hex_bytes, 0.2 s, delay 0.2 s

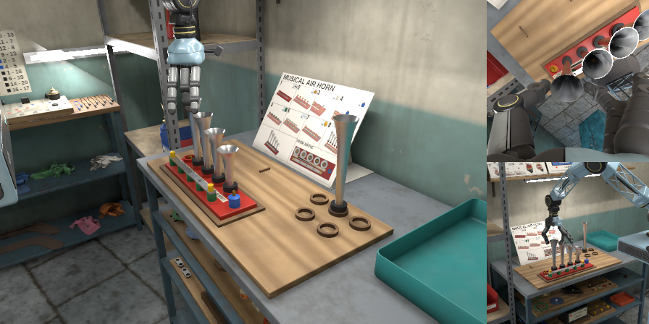R -164 266 1022, 0 100 -1, -5 -1 -100, 60, tips 0 -44 176, 30 117 163, 0 39 178, -30 117 163. Base. Camera 523, -2 42 91, 100 4 0

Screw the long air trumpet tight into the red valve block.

8127F87FB7F18113659D4800800800800800800800800800800800800800800800
